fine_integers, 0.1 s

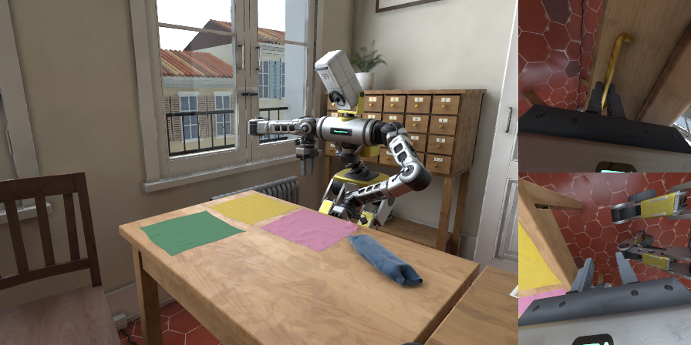R 256 -78 843, 0 0 -100, -100 0 0, 40. L 405 165 642, 81 0 -58, 58 0 81, 10. Base. Camera 1414 860 1210, -65 -72 -24, -74 67 -1
25566,-7848,84333,-22231,22164,23,3977,40456,16459,64201,16473,16542,8487,980,0,0,0

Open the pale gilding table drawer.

25519,-7859,84337,-22235,22150,16,3977,39747,16455,64498,16449,16522,8508,46,-7,5,3
